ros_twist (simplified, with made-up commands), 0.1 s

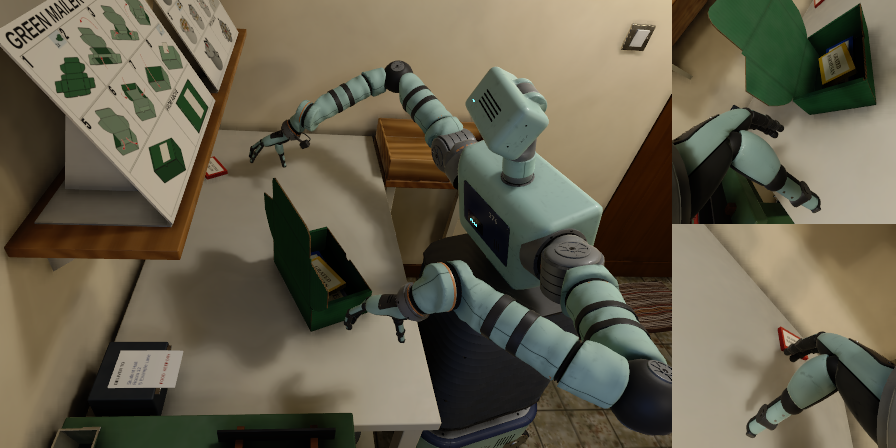R 548 -548 61, 13 -6 -99, 95 -27 14, 81, tips 13 -11 103, 18 89 104, 4 90 105. L 487 184 132, 0 0 -100, -80 60 0, 81, tips 12 10 103, 17 -89 104, 3 -90 105. Base. Camera 776 648 824, -29 -72 -64, -95 31 8

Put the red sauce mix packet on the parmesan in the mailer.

right_twist: {linear: {x: 0.040, y: -0.037, z: 0.003}, angular: {x: 0.02, y: 0.17, z: 0.68}}
right_gripper: {position: 0.081}
right_thumb: {thumb_x: 0.000, thumb_y: 0.000, thumb_z: 0.000}
right_index: {index_x: 0.000, index_y: 0.000, index_z: 0.000}
right_middle: {middle_x: 0.000, middle_y: 0.000, middle_z: 0.000}
left_twist: {linear: {x: 0.000, y: 0.000, z: 0.000}, angular: {x: 0.00, y: 0.00, z: 0.00}}
left_gripper: {position: 0.081}
left_thumb: {thumb_x: 0.000, thumb_y: 0.000, thumb_z: 0.000}
left_index: {index_x: 0.000, index_y: 0.000, index_z: 0.000}
left_middle: {middle_x: 0.000, middle_y: 0.000, middle_z: 0.000}
cmd_vel: {linear: {x: 0.000, y: 0.000}, angular: {z: 0.00}}
